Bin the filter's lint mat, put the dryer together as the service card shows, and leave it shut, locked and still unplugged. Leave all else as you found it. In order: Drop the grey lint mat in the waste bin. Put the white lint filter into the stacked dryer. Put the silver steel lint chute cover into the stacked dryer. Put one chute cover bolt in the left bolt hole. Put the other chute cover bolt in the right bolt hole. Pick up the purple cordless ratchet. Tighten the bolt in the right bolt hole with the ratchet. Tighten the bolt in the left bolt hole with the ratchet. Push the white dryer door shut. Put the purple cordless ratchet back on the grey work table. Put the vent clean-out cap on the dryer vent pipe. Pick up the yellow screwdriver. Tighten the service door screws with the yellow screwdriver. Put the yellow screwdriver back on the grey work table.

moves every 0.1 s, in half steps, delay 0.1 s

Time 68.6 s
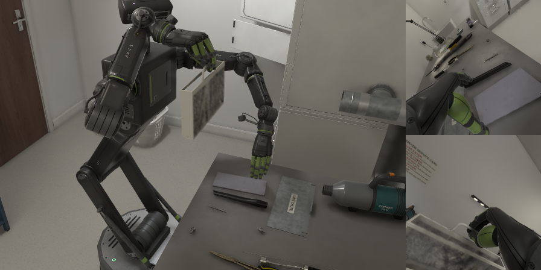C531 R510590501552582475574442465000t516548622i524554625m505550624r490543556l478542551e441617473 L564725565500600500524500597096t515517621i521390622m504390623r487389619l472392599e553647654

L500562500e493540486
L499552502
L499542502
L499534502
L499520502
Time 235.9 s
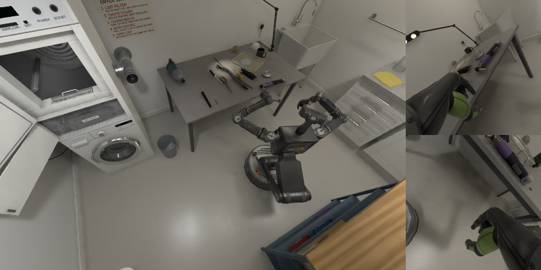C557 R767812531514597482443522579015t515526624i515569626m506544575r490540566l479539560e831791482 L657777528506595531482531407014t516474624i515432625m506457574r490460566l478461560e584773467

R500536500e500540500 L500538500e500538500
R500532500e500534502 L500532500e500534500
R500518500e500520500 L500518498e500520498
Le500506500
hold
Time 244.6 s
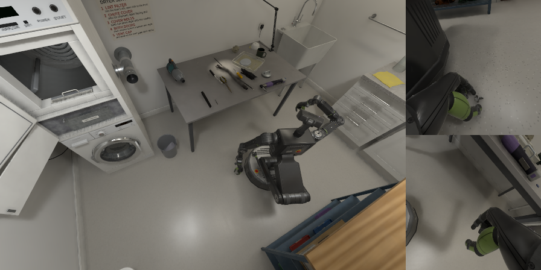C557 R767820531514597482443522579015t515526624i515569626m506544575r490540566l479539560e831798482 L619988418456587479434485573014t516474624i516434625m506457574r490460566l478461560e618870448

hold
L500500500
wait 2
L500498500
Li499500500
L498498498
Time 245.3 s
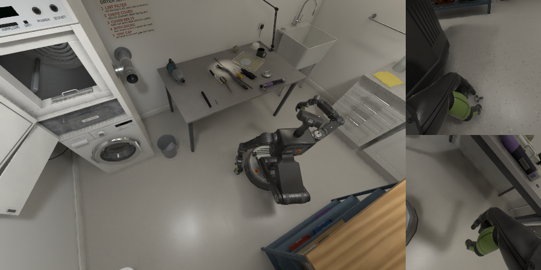C557 R767820531514597482443522579015t515526624i515569626m506544575r490540566l479539560e831798482 L619988419456587479434484573014t516474624i515433625m506457574r490460566l478461560e618870448

hold
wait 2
Lt499495500i500504500
hold
Lt500495500i501504500
Lt500495500i500505500
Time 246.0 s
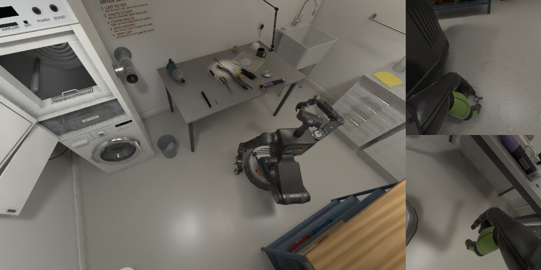C557 R767820531514597482443522579015t515526624i515569626m506544575r490540566l479539560e831798482 L618988418456587479434484573009t515470624i515436625m506457574r490460566l478461560e618870448

Lt500496500i500504500
Lt500496500i500504500
Lt500495500i501505500
Lt500497499i500503499m500500499l501500499
Lm500500498r500500499l501500498
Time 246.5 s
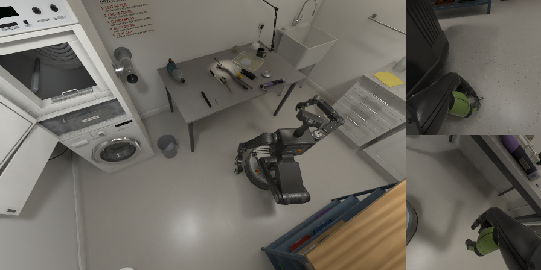C557 R767820531514597482443522579015t515526624i515569626m506544575r490540566l479539560e831798482 L618988418456587479434484573002t515466625i516440626m506457574r490460566l478461560e618870448

Lt500496499i500504499m500500497r500500498
Ll500500498
Lm500500498r500500498
hold
L500488502t500496499i501505499m500500499r499499498l500499499
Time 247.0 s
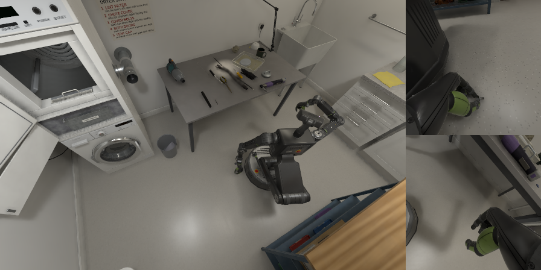C557 R767820531514597482443522579015t515526624i515569626m506544575r490540566l479539560e831798482 L618988418456587479434484573000t515464625i516442626m506457571r491460563l479461557e618870448

L500466502t500495499m500500498
L498452500l500499498
L500448500r500500499
L502448500
L502446500
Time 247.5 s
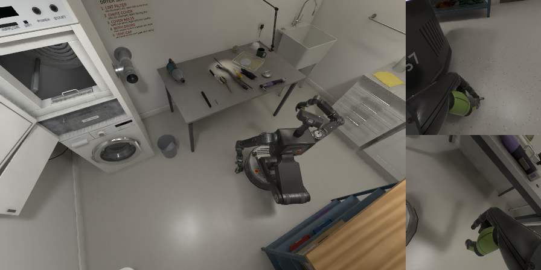C557 R767820531514597482443522579015t515526624i515569626m506544575r490540566l479539560e831798482 L619978419456588480434484573000t515464625i516442626m507457569r490459561l478460555e605860452

L500446498e463460516
L500448500e467462515
L500460500
hold
L498496500
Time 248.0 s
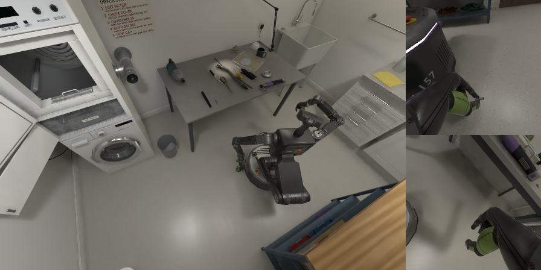C557 R767820531514597482443522579015t515526624i515569626m506544575r490540566l479539560e831798482 L619965418456588480434484573000t515464625i516442626m507457569r490459561l478460555e597852455

hold
hold
hold
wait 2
R498496500 L483472518502494500500
R496492501502502502500 L467444538504490499500
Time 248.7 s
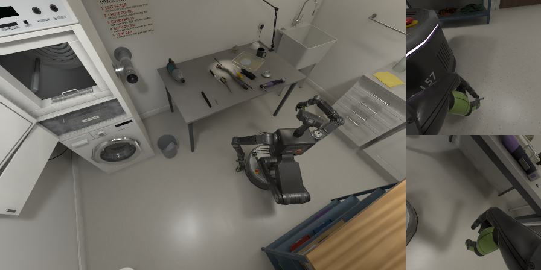C557 R767820531514597482443522579015t515526624i515569626m506544575r490540566l479539560e831798482 L618965419456588479434484573000t515464625i516442626m507457569r490459561l478460555e595850455

R494486501505504503500 L455426549505486497500
R492484502507504503500 L452420553505484497500
R490484502507502503500 L453416559505482497500
R490484502507502505500 L461414564507480496500
R492482502507504505500 L469412566509476496500t501495498i501505498m500500499r500500499
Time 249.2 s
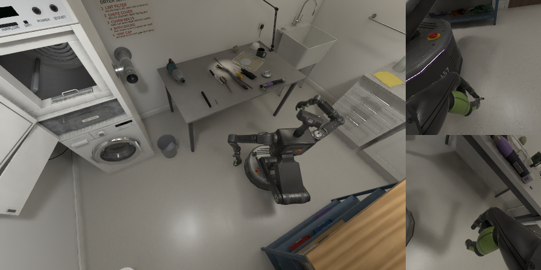C557 R765816531511599487445517582015t515526624i515569626m506544575r490540566l479539560e830797482 L607944433462590478423482562000t515464625i516442626m507457569r490459561l478460555e580827449

R492482502507506503500 L478412568509472494500i501506498
R492482502507504503500 L485414571509470494500
R490482502507504505500 L489416572509468494500m500500499r500499499l501500499
R490482502507504505500 L493416571509468494500
R490482500505504503500 L495416571511468494500
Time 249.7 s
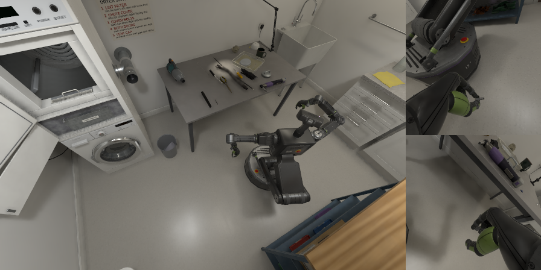C557 R762811532507600493448509585015t515526624i515569626m506544575r490540566l479539560e830795483 L602921452472594478409482537000t515464624i516442626m507456568r490459560l479460554e575810438

R492484500505504503500 L493418571511468494500
R492484502507504505500 L493418571511466494500
R492482502507504505500 L495416571511466494500
R492482502507504503500 L495416571509468494500
R490482502507504503500 L494416569509468494500
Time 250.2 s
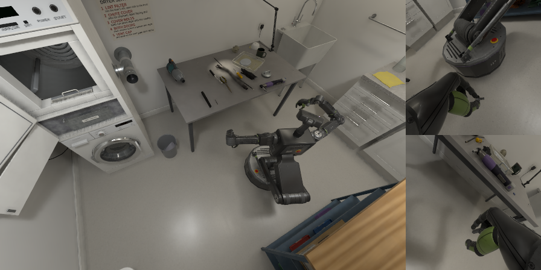C557 R759807532503600499451503587015t515526624i515569626m506544575r490540566l479539560e829794483 L601899471484597481401485506000t515464624i516442626m507456568r490458560l479460554e574802429

R490482502507504505500 L496418568511468494500
R492482502507504505500 L502416565511468494500
R492484502507504505500 L508416564511468494500
R492484502507504503500 L513414561511468494500i500505499e500498482
R492482502507504503500 L518414555511468494500
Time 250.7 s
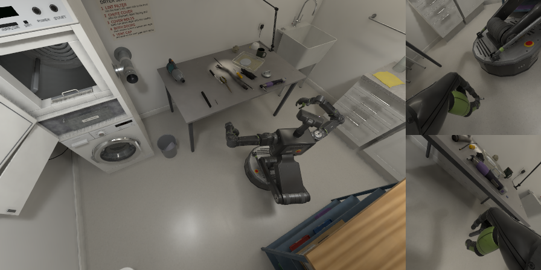C557 R757802533500600505454495589015t515526624i515569626m506544575r490540566l479539560e829793484 L602877489495599488403492476000t515464624i516442626m507456568r490458560l479460554e575799424

R492482502507504505500 L524414552511468496500
R492482502507504505500 L531414550511468494500t501496499i501505498
R492482502507504503500e498490502 L537412547511468494500r500500501l500500501
R490482502507504503500e500486500 L542410544511468494500t500496499
R490484502507504505500e497492503 L548410541511468494500
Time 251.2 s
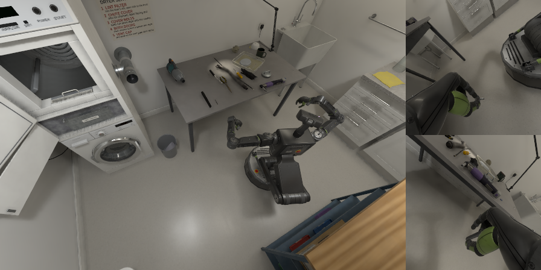C557 R754797533497599512458488590015t515526624i515569626m506544575r490540566l479539560e828791485 L610853503502600498415500448000t516464624i516443625m507456567r490458560l479460554e575797421

R492484502505504505500e497498505 L553410538511470494500
R492484502505504503500e495496507 L558412532511470494500
R492482502507504503500e495492505 L562412530511470494500
R492482502507504505500 L564412529509470494500
R492482502507504505500 L564412529509470494500
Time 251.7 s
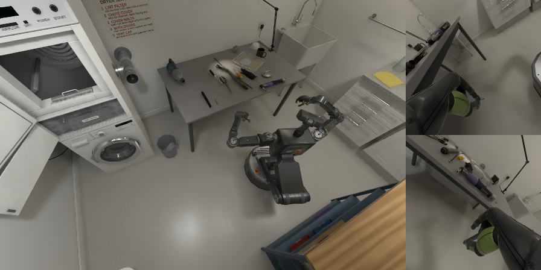C557 R751793534494598518462481591015t515526624i515569626m506544575r490540566l479539560e827789487 L625829513506599509433511426000t516464624i516443625m507456567r490458561l479460555e574798427

R490482502507504505500 L564412531510470492500
R490484500507504503500 L564414529510468492500e504496575
R490484500507504503500 L564414529511468494500e508484586
R492484502507504503500 L564412529511470494500
R494484501507504505500 L564412529509470494500
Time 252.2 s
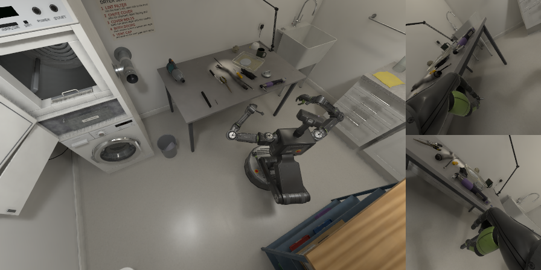C557 R749788534492597525466474591015t515526624i515569626m506544575r490540566l479539560e825787488 L642806521507598521458522412000t516464624i516443625m507456567r490458561l479460555e576795449

R494484501 L564414529509470494500
R494488501505502503500 L559420526509472494500
R494490501 L550434522507478494500
R496494499502502502500 L529462512505486497500
L509488504
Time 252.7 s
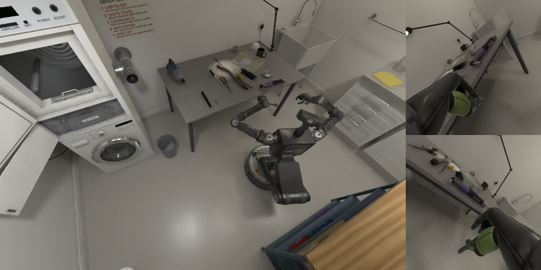C557 R747785534490595529469470590015t515526624i515569626m506544575r490540566l479539560e824786489 L657785528506595530481530407000t516464624i516443625m507456567r490458561l479460555e586784471

hold
hold
hold
hold
R502500502
hold
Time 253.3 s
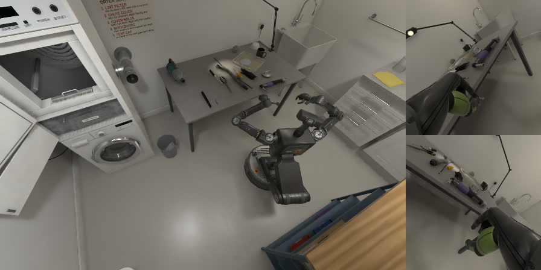C557 R747785534490595529470469590015t515526624i515569626m506544575r490540566l479539560e824786489 L657785529506595530482531407000t516464624i516443625m507456567r490458561l479460555e586784472

R500500502
hold
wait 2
R500496500 L500496500
R500492500e500492500 L500492500e500490498
R500484500e502484498 L500484500e500484498
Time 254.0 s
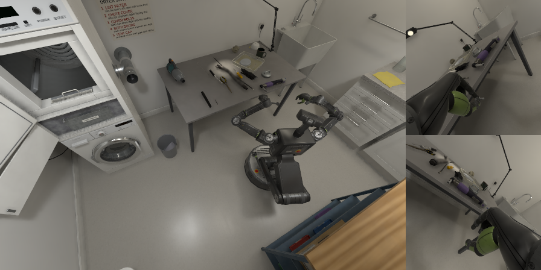C557 R747785535490595529470469590015t515526624i515569626m506544575r490540566l479539560e824786489 L657785529506595530482531407000t516464624i516443625m507456567r490458561l479460555e586783471

R500478500e502478498 L500478498e500478498
R500472498e500474500 L500472498e500472500
R500464498e500466500 L500464500e500464500
R500460500e500460500 L500458500e500460500
R500452500e498456500 L500452500e502456502
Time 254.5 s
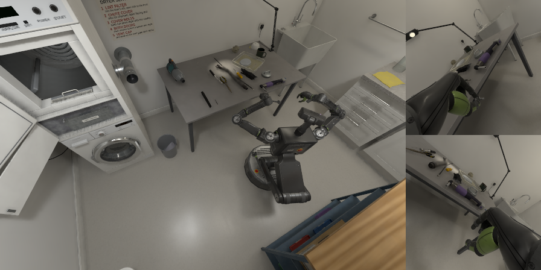C557 R747777535490595529470469590015t515526624i515569626m506544575r490540566l479539560e824777489 L657777529506595530482531407000t516464624i516443625m507456567r490458561l479460555e586775471

R500448500e497456503 L500448500e503456503
R500452500e498458502 L500452500e503458503
R500458500e500460500 L500458500e500458500
R500460500e502460500 L500462500e500460500
R500456500e500458500 L500456498e500458500
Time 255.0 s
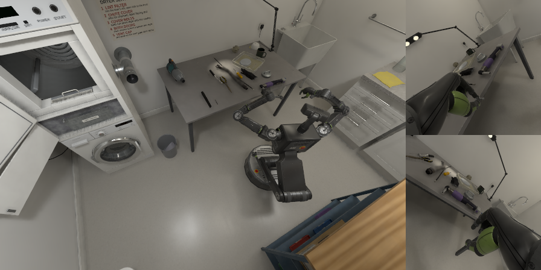C557 R747765535490595529469469590015t515526624i515569626m506544575r490540566l479539560e824766489 L657765529506595530482531407000t516464624i516443625m507456567r490458561l479460555e586763472

R500458498e500460500 L500458498e500458500
R500460498e502460500 L500458500e500458500
R500456500e502456498 L500456500e500456500
R502454500e500456500 L500454500e500456500
R502454500e500456500 L500454500e500456500
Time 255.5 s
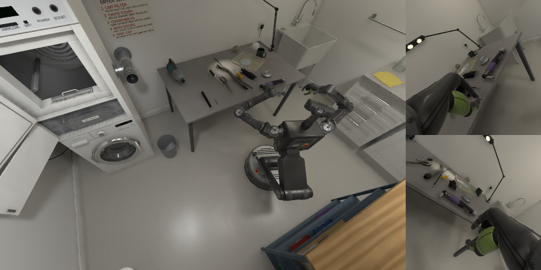C557 R747753535490595529470469590015t515526624i515569626m506544575r490540566l479539560e824754489 L657753529506595530482531407000t516464624i516443625m507456567r490458561l479460555e586752472

R500454500e500454500 L500454500e500454500
R500452498e500454500 L500452498e500454500
R500454498e500456500 L500456498e500456500
R500456498e500456500 L502456500e500456500
R500458500e500458500 L500458500e500456500
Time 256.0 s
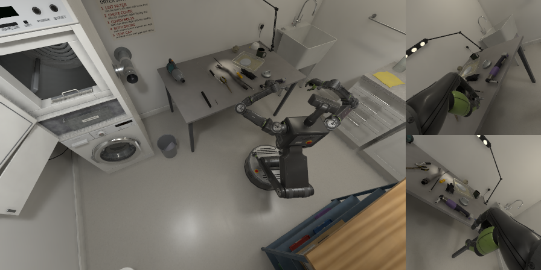C557 R747741535490595529469469590015t515526624i515569626m506544575r490540566l479539560e824742489 L657741529506595530482531407000t516464624i516443625m507456567r490458561l479460555e586739472

R500456500e500456500 L500454498e500456500
R500454500e500454500 L500452498e500456500
R500452498e500454500 L500452498e500454500
R500452498e500456500 L500454500e500454500
R500454498e500456500 L500456500e500456500
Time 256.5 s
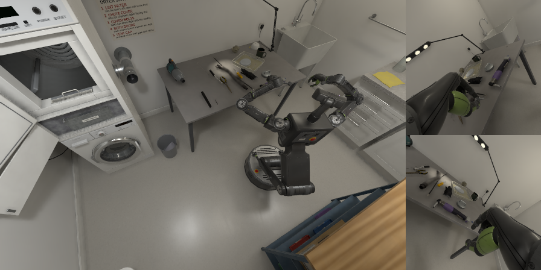C557 R747729535490595529470469590015t515526624i515569626m506544575r490540566l479539560e824729489 L657729529506595530482531407000t516464624i516443625m507456567r490458561l479460555e586727472

R500456500e500456500 L500456498e500456500
R500454500e500456500 L502452498e500454500
R502454498e500456500 L502454498e500456500
R502454498e500456500 L500454498e500456500
R500452498e500454500 L500452498e500456500
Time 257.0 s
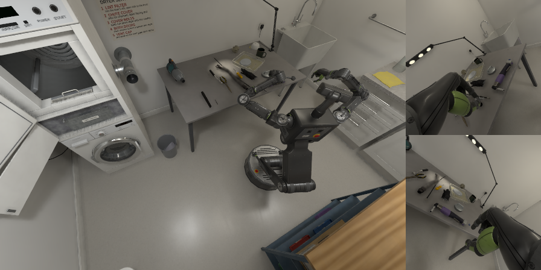C557 R747717535490595529470469590015t515526624i515569626m506544575r490540566l479539560e824717489 L657717529506595530482531407000t516464624i516443625m507456567r490458561l479460555e586715472

R500454498e500456500 L500454498e500456500
R500456498e500456500 L500456498e500456500
R500456498e502456500 L500456500e500456500
R500454498e502456498 L500454498e500456500
R502458498e500460500 L502458498e500458500
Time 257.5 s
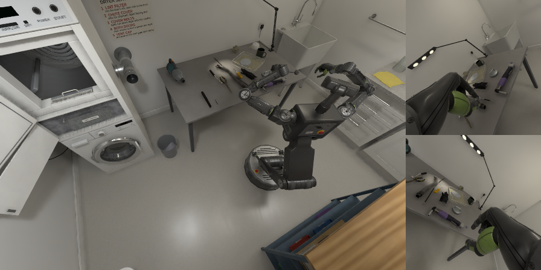C557 R747705535490595529469469590015t515526624i515569626m506544575r490540566l479539560e824705489 L657705529506595530482531407000t516464624i516443625m507456567r490458561l479460555e586703472

R502464498e502462498 L502464498e498460498
R500470498e503466497 L500470498e497466497
R500478498e502476498 L500478498e498476498
R500484498e500486500 L500484498e500486500
hold
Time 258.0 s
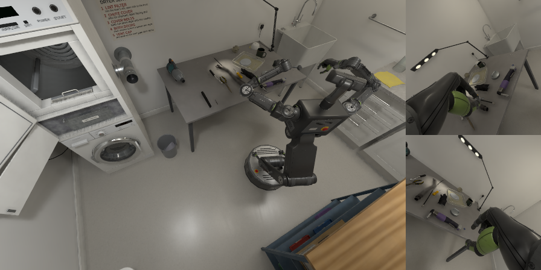C557 R747697535490595529470469590015t515526624i515569626m506544575r490540566l479539560e824698489 L657697529506595530482531407000t516464624i516443625m507456567r490458561l479460555e586695471

hold
hold
hold
B500499501
B502496506
B504491514
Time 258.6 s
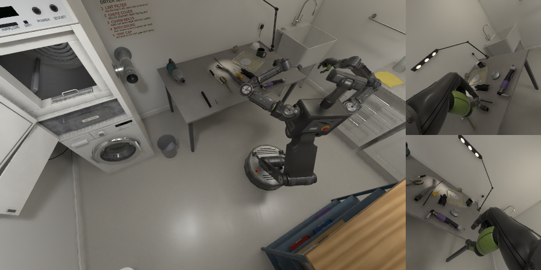C557 R747697535490595529469469590015t515526624i515569626m506544575r490540566l479539560e824698490 L657697529506595530483531406000t516464624i516443625m507456567r490458561l479460555e586695471

B506486523
B508481530
B510476537
Lt499496499m500500501 B512471544
B515467551
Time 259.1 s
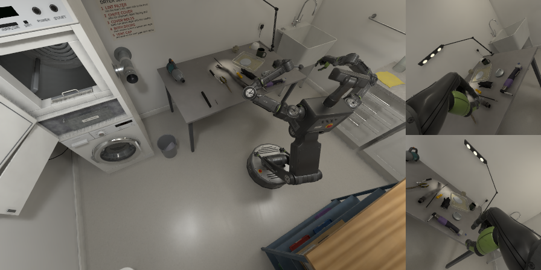C557 R744697545486595528458469585015t515526624i515569626m506544575r490540566l479539560e827698509 L655697527502595531494531405000t515464624i516443625m507456568r490458561l479460555e592695461

B517464557
B518461563
B519458568
B521455572
B523452575
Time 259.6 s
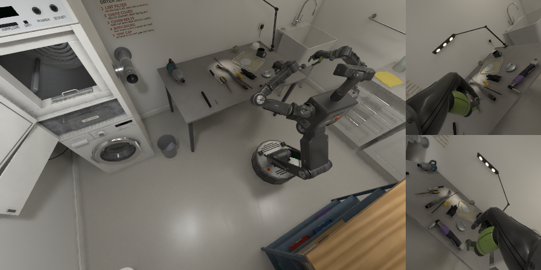C557 R735697563480595524439469573015t515526624i515569626m506544575r490540566l479539560e823698548 L653696524494595531517531407000t515464624i516443625m507456568r490458561l479460555e608695445

B524450578
B524449581
B525449583
B525448583
B525448583
